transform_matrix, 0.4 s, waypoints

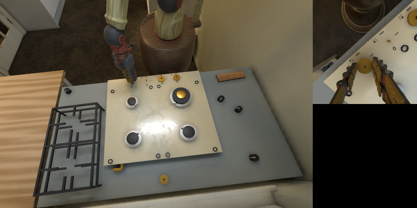R 287 -277 96, 1 0 -100, 69 72 0, 38. Base. Camera 781 -193 747, -42 5 -91, 18 98 -4
matrix: -0.721 0.693 0.006 0.287 0.693 0.721 0.002 -0.277 -0.003 0.005 -1.000 0.096; gripper: 0.038
base: 0.000 0.000 0.000

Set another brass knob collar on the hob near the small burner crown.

matrix: -0.721 0.693 0.006 0.285 0.693 0.721 0.001 -0.276 -0.003 0.005 -1.000 0.086; gripper: 0.029
